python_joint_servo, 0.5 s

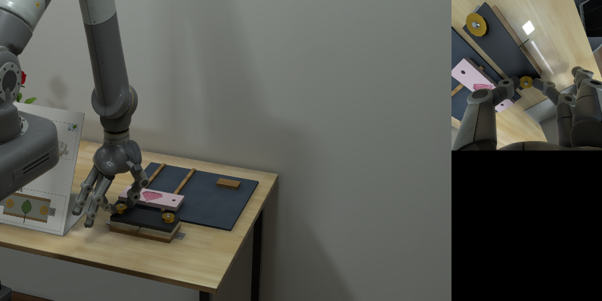R joints -8 52 -10 128 87 9 119, 429 -13 823, 0 0 -100, -87 49 0, 23, tips 0 -25 175, 30 96 176, 0 21 177, -30 100 174. Torso joints 897. Camera -827 -979 1801, 78 42 -47, 48 -88 2
arm.servo_j([-0.137, 0.913, -0.172, 2.234, 1.521, 0.159, 2.080])
arm.gripper.move(0.023)
arm.move_thumb(0.000, -0.025, 0.175)
arm.move_index(0.030, 0.096, 0.176)
arm.move_middle(0.000, 0.021, 0.177)
arm.move_ring(-0.030, 0.100, 0.174)
torso.move(0.897)

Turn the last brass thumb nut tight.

arm.servo_j([-0.130, 0.910, -0.165, 2.235, 1.500, 0.153, 2.020])
arm.gripper.move(0.031)
arm.move_thumb(0.000, -0.028, 0.175)
arm.move_index(0.030, 0.113, 0.167)
arm.move_middle(0.000, 0.027, 0.178)
arm.move_ring(-0.030, 0.114, 0.165)
